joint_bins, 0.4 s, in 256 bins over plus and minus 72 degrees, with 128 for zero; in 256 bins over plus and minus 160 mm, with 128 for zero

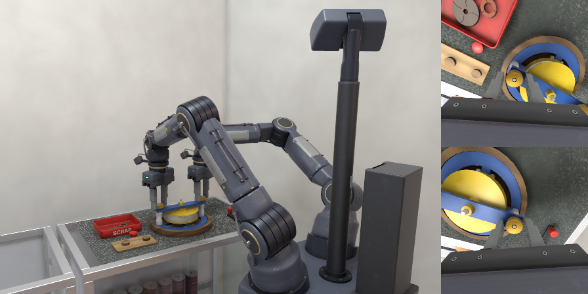R joints -2 57 56 75 -57 89 50, 502 17 94, 0 0 -100, 18 -98 0, 38. L joints -11 36 -2 78 -20 71 27, 541 181 93, 0 0 -100, 18 -98 0, 38. Torso joints 573. Base. Camera -463 923 516, 68 -71 -18, -72 -70 1

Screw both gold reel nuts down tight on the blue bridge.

132 133 139 128 120 134 40 89 115 129 108 128 140 126 211 89 128 128 128 128
